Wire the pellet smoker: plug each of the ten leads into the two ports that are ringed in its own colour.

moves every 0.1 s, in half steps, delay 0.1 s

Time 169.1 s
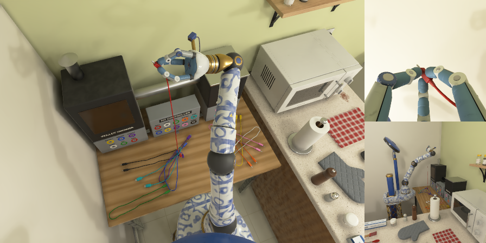C560 R483624369409470470472595491010t500485646i511502646m488502646e530681318

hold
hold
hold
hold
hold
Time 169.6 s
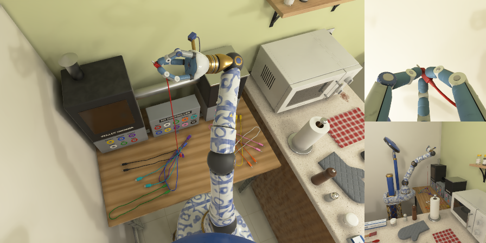C560 R483624369409470470472595491010t500485646i511502646m488502646e530681318

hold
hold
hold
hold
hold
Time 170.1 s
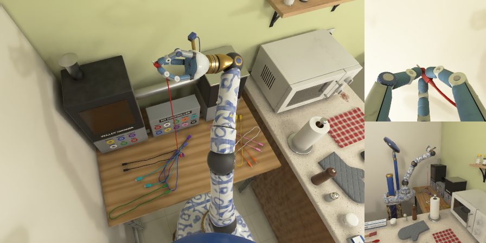C560 R483624369409470470472595491010t500485646i511502646m488502646e530681318

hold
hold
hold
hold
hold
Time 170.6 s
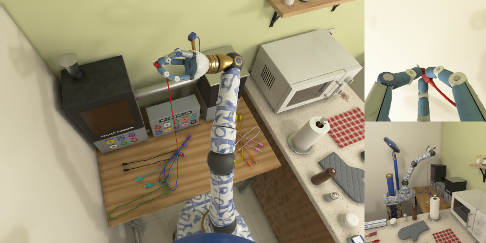C560 R483624369409470470472595491010t500485646i511502646m488502646e530681318

R495488484498494504500
R492478467496486506500
R489474457495484508500
R489476459495484508500
R489476459495484508500
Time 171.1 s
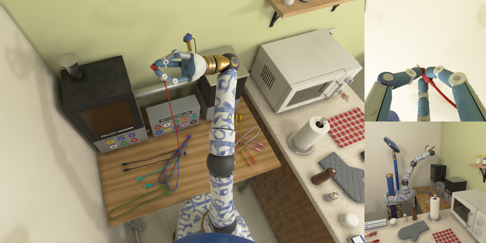C560 R482620363414465463468594486010t500485646i511502646m488502646e530680315

R489476459493484508500
R489476459493484508500
R489474457495484510500
R489476459495484510500
R489476459495484508500
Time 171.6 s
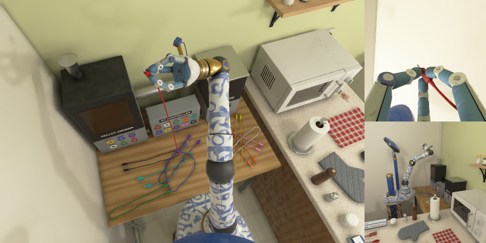C560 R479613351423457453464590476010t500485646i511502646m488502646e528678310

R489476459493484508500
R491474459493484508500
R489474459495484508500
R488476461495484508500
R489476459495484508500
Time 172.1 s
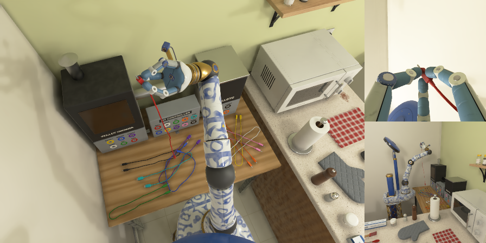C560 R476606340434449444462586466010t500485646i511502646m488502646e528676305

R491476459495486508500
R492482467496488506500
R495488480496492504500
R497494492498496502500
hold
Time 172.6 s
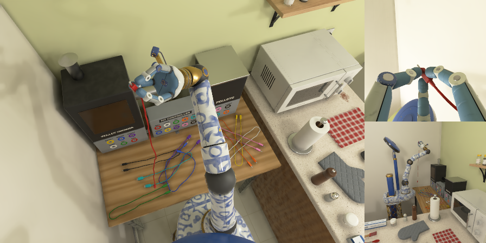C560 R474601332443444440462583459010t500485646i511502646m488502646e527675301

hold
hold
hold
hold
hold
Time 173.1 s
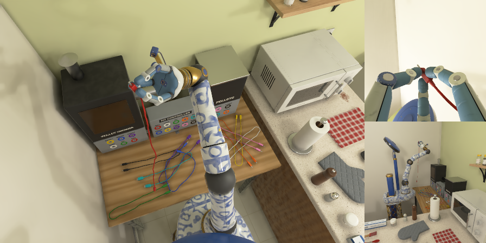C560 R474601332443444440462583459010t500485646i511502646m488502646e527675301

hold
hold
hold
hold
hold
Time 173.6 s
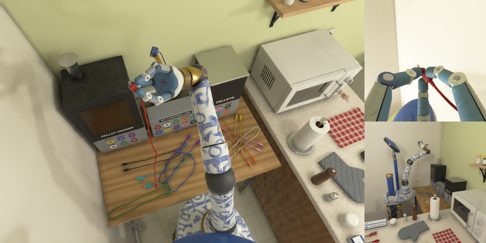C560 R474601332443444440462583459010t500485646i511502646m488502646e527675301

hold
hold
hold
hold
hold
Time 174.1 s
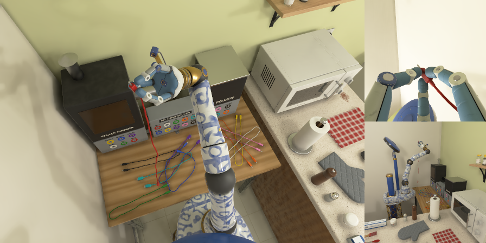C560 R474601332443444440462583459010t500485646i511502646m488502646e527675301

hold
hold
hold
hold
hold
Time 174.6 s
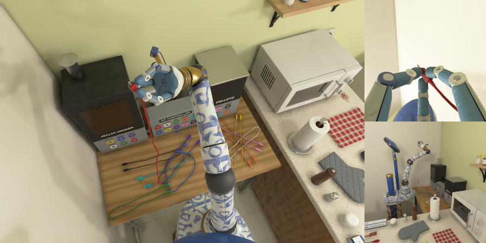C560 R474601332443444440462583459010t500485646i511502646m488502646e527675301

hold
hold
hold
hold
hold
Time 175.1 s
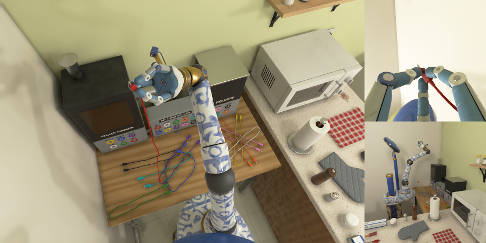C560 R474601332443444440462583459010t500485646i511502646m488502646e527675301

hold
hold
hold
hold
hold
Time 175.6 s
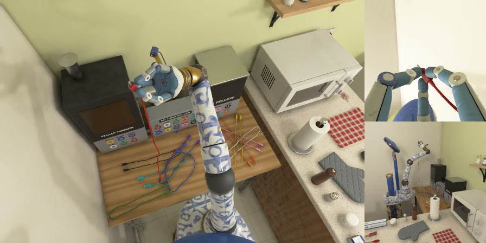C560 R474601332443444440462583459010t500485646i511502646m488502646e527675301

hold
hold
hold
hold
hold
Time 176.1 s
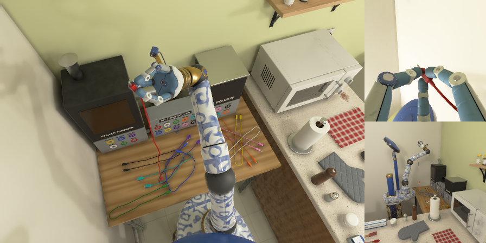C560 R474601332443444440462583459010t500485646i511502646m488502646e527675301

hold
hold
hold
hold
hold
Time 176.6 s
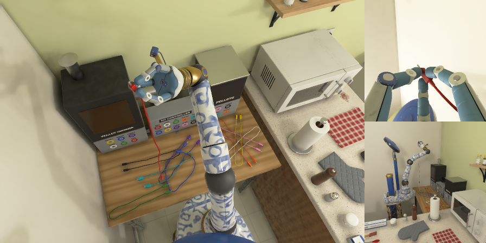C560 R474601332443444440462583459010t500485646i511502646m488502646e527675301

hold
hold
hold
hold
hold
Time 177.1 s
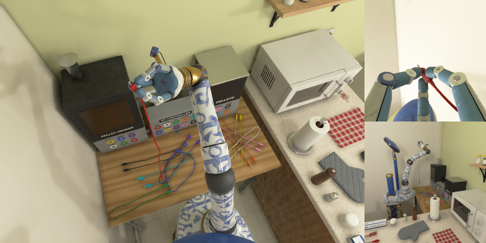C560 R474601332443444440462583459010t500485646i511502646m488502646e527675301

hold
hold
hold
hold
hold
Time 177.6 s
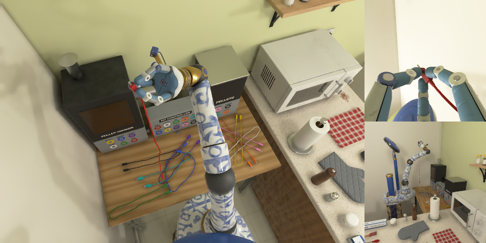C560 R474601332443444440462583459010t500485646i511502646m488502646e527675301

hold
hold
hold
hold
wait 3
R504500502500502500500
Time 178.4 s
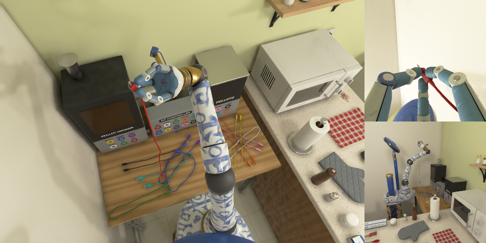C560 R474601332443444440462583459010t500485646i511502646m488502646e527675301

R506502504502506498500
R510506505504510498500
R512508507504514496500
R515508509504518494500
R517512513505520492500
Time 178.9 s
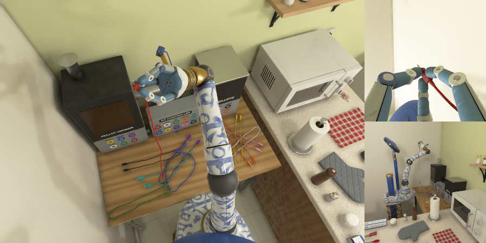C560 R476603334437446444460584464010t500485646i511502646m488502646e529674299

R521514515507524492500
R523516518509528491500
R527518518509530489500
R531522522507534486500
R534526526507538484500
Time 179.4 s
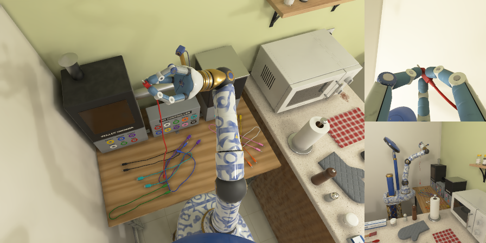C560 R482608339421455458461590479010t500485646i511502646m488502646e534673294

R540528529507540480500
R546532533507542478500
R550538539506546476500
R557544546504550472500
R563548548502552468500
